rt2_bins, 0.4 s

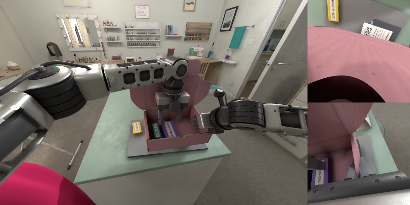R 429 -249 150, 68 1 -74, 2 -100 0, 9. L 433 -120 173, 0 0 -100, 2 -100 0, 63. Base. Head -8 32. Camera 129 -13 457, 84 -12 -53, -14 -99 0

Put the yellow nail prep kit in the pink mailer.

0 128 121 129 128 128 128 255 119 156 162 128 128 130 109 128 128 128 128 128
